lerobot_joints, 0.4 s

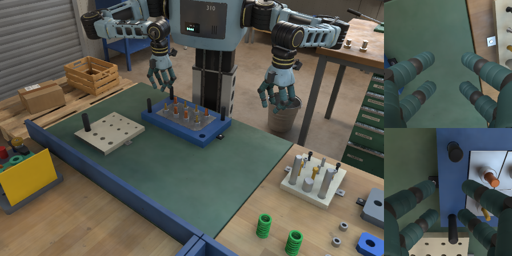R joints 76 41 -82 130 82 -96 15, 331 -92 990, 0 0 -100, 30 95 0, 26, tips 18 -21 131, 19 22 131, -19 19 131, -19 -19 131. L joints 81 70 -70 102 -91 102 87, 459 359 1067, 0 0 -100, 55 83 0, 27, tips 18 21 131, 19 -22 131, -19 -21 131, -19 21 131. Torso joints 745. Base. Camera 1346 405 1570, -77 -28 -57, -35 94 1
{"right_j1.pos": 76.1, "right_j2.pos": 41.1, "right_j3.pos": -81.7, "right_j4.pos": 130.0, "right_j5.pos": 81.5, "right_j6.pos": -95.9, "right_j7.pos": 15.2, "right_grip.pos": 24, "right_thumb_x.pos": 18.4, "right_thumb_y.pos": -20.6, "right_thumb_z.pos": 130.7, "right_index_x.pos": 18.6, "right_index_y.pos": 22.0, "right_index_z.pos": 130.9, "right_middle_x.pos": -18.6, "right_middle_y.pos": 18.8, "right_middle_z.pos": 131.0, "right_ring_x.pos": -18.6, "right_ring_y.pos": -19.1, "right_ring_z.pos": 131.0, "left_j1.pos": 81.2, "left_j2.pos": 70.4, "left_j3.pos": -70.0, "left_j4.pos": 101.8, "left_j5.pos": -90.5, "left_j6.pos": 102.1, "left_j7.pos": 87.3, "left_grip.pos": 24, "left_thumb_x.pos": 18.5, "left_thumb_y.pos": 21.3, "left_thumb_z.pos": 130.9, "left_index_x.pos": 18.6, "left_index_y.pos": -21.6, "left_index_z.pos": 131.2, "left_middle_x.pos": -18.6, "left_middle_y.pos": -21.4, "left_middle_z.pos": 130.8, "left_ring_x.pos": -18.6, "left_ring_y.pos": 21.2, "left_ring_z.pos": 130.6, "t1.pos": 745.4, "forward.pos": 0.0, "left.pos": 0.0, "turn_left.pos": 0.0}

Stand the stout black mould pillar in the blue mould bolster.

{"right_j1.pos": 77.9, "right_j2.pos": 48.5, "right_j3.pos": -80.4, "right_j4.pos": 113.3, "right_j5.pos": 82.8, "right_j6.pos": -93.5, "right_j7.pos": -8.6, "right_grip.pos": 22, "right_thumb_x.pos": 18.4, "right_thumb_y.pos": -21.3, "right_thumb_z.pos": 130.7, "right_index_x.pos": 18.6, "right_index_y.pos": 20.1, "right_index_z.pos": 130.9, "right_middle_x.pos": -18.6, "right_middle_y.pos": 19.9, "right_middle_z.pos": 131.0, "right_ring_x.pos": -18.6, "right_ring_y.pos": -20.0, "right_ring_z.pos": 131.0, "left_j1.pos": 81.2, "left_j2.pos": 70.5, "left_j3.pos": -70.0, "left_j4.pos": 101.9, "left_j5.pos": -90.6, "left_j6.pos": 102.1, "left_j7.pos": 87.3, "left_grip.pos": 24, "left_thumb_x.pos": 18.5, "left_thumb_y.pos": 21.0, "left_thumb_z.pos": 130.7, "left_index_x.pos": 18.6, "left_index_y.pos": -22.0, "left_index_z.pos": 131.2, "left_middle_x.pos": -18.6, "left_middle_y.pos": -21.7, "left_middle_z.pos": 130.8, "left_ring_x.pos": -18.6, "left_ring_y.pos": 20.9, "left_ring_z.pos": 130.7, "t1.pos": 745.5, "forward.pos": 0.1, "left.pos": 0.0, "turn_left.pos": 0.0}
